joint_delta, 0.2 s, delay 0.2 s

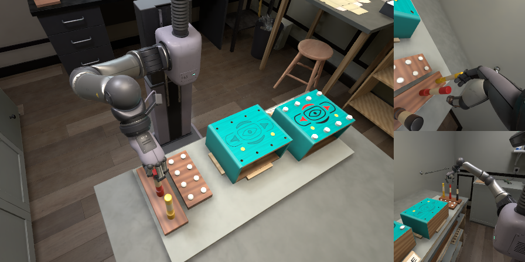R joints 124 62 85 81 -90 -83 6, 544 -327 220, -1 -13 -99, 98 17 -3, 32, tips 12 17 104, 20 61 105, 6 62 105, -8 34 56. Torso joints 707. Base. Camera 800 -374 708, -50 33 -80, 49 87 4

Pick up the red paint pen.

R486521490532495522512500t500500500i500500500m500500500r500500500 B500500500
